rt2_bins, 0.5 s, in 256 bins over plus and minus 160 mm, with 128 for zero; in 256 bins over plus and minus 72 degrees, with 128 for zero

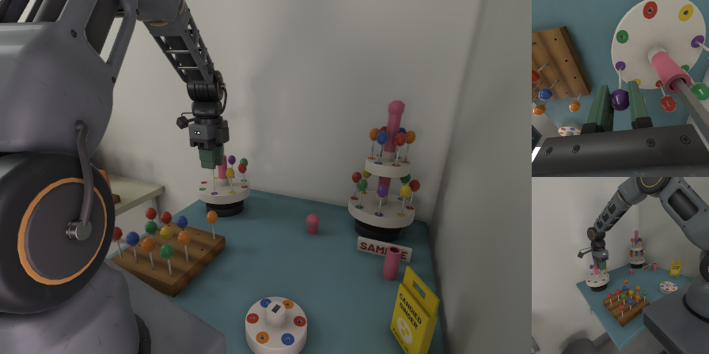R 506 226 167, 0 0 -100, 99 17 0, 22. Base. Camera 20 -264 385, 78 52 -36, 55 -84 -1

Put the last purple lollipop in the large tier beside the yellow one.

0 128 129 119 128 128 128 211 128 128 128
